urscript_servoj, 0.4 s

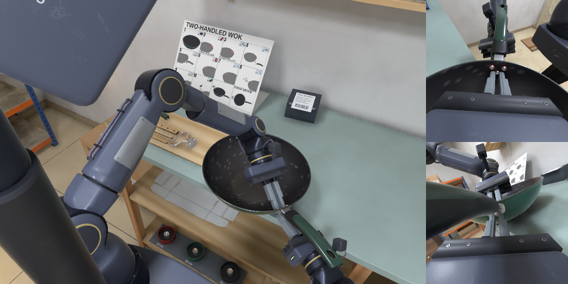R joints 72 71 41 120 63 40 18, 425 -129 55, 55 84 7, 81 -51 -29, 7. L joints -11 65 6 73 31 70 57, 447 -104 67, -50 -67 -55, -80 59 1, 8. Torso joints 527. Base. Camera -70 -199 746, 64 38 -67, 51 -86 0
servoj([1.2488, 1.2475, 0.7078, 2.0941, 1.1033, 0.6950, 0.3126]) # right
rq_move(239) # right
servoj([-0.2003, 1.1333, 0.1040, 1.2803, 0.5326, 1.2263, 0.9977]) # left
rq_move(236) # left
set_torso([0.527])
set_base([0.000, 0.000, 0.0000])

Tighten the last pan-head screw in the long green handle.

servoj([1.2406, 1.2523, 0.7167, 2.0957, 1.1127, 0.6855, 0.3078]) # right
rq_move(245) # right
servoj([-0.1267, 1.1112, 0.2098, 1.3706, 0.5064, 1.0841, 0.6106]) # left
rq_move(241) # left
